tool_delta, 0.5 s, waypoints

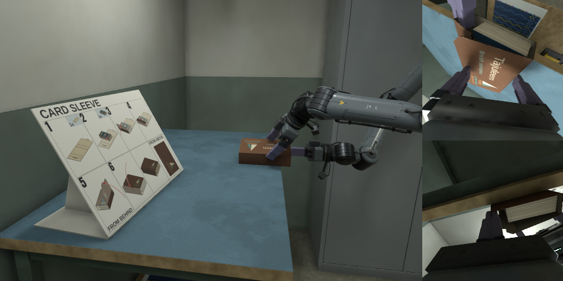R 294 339 1116, -98 0 18, -18 -8 -98, 0. L 214 297 1037, -46 77 44, -16 41 -90, 94. Base. Camera 359, 0 26 97, 100 0 0

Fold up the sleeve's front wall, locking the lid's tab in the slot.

R500501500500500500500 L502498503494500504500
